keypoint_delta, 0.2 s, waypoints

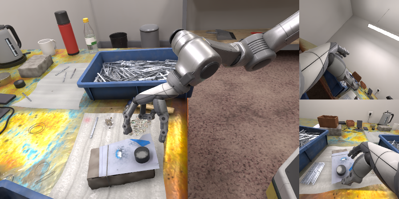R -43 381 361, -21 87 -46, -91 0 41, 81, tips 11 2 134, 25 99 136, 7 100 136, -11 43 71. L 300 198 17, -83 -3 56, 52 35 78, 104, tips 9 10 133, 25 -112 135, 6 -113 135, -11 -113 131. Camera 499, -5 60 80, 100 8 0

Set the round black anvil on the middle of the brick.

R498509494497500501505500497t501504500i500498500m500496500r500500500 L500500499500500501501500501
